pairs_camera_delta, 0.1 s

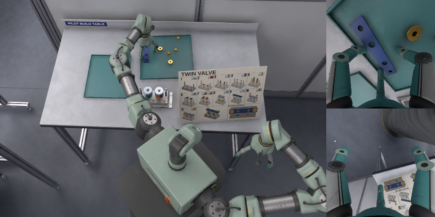R 403 192 1297, 2 46 89, -62 -69 37, 142, tips 0 -82 147, 71 41 147, -71 41 147. L -100 -340 1763, 2 45 89, 100 -3 0, 73, tips 0 45 146, 39 -22 147, -39 -22 147. Base. Camera 1436, -2 -45 -89

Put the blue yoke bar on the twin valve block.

R: position x=+0 y=+0 z=+0 | L: position x=+8 y=+0 z=+0 grip=-1 thumb thumb_x=+0 thumb_y=+0 thumb_z=+0 index index_x=+0 index_y=+1 index_z=-1 middle middle_x=+0 middle_y=+1 middle_z=-1 | base forward=+0 left=+0 turn_left=+0.0
